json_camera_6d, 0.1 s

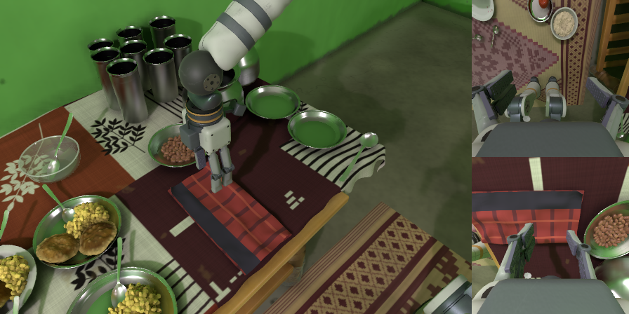R -51 28 722, 2 69 72, -63 -55 55, 59. L 222 275 398, 2 69 72, -60 -57 56, 120. Camera 612, -2 -69 -72
{"right": {"position": [-0.051, 0.028, 0.722], "rotation": [-0.776, 0.463, -0.428, -0.631, -0.552, 0.546], "gripper": 0.059}, "left": {"position": [0.222, 0.275, 0.398], "rotation": [-0.800, 0.446, -0.402, -0.600, -0.569, 0.562], "gripper": 0.120}}

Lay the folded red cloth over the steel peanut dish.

{"right": {"position": [-0.095, -0.001, 0.709], "rotation": [-0.753, 0.488, -0.441, -0.657, -0.536, 0.530], "gripper": 0.040}, "left": {"position": [0.222, 0.275, 0.398], "rotation": [-0.800, 0.445, -0.403, -0.600, -0.569, 0.562], "gripper": 0.120}}
